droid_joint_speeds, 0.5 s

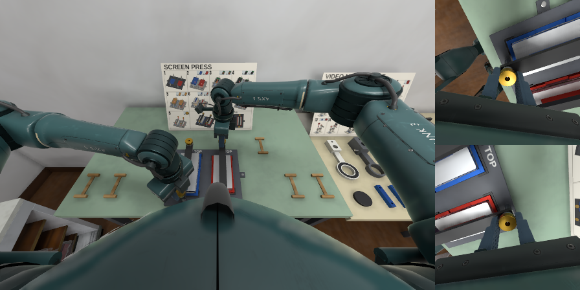R joints 88 13 -100 80 -91 79 -16, 489 -17 89, 0 0 -100, 99 -12 0, 29. L joints 84 39 -102 135 -104 83 153, 281 115 89, 0 0 -100, 83 -56 0, 27. Torso joints 376. Base. Head 0 50. Camera 106 0 520, 64 0 -77, 0 -100 0

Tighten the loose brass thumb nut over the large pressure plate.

[0.03, 0.00, -0.03, 0.01, 0.02, -0.02, 2.06, 0.82, 0.15, -0.03, -0.13, 0.00, 0.05, -0.10, -2.02, 0.83, -0.005, 0.000, 0.000, 0.000, 0.00, 0.00]
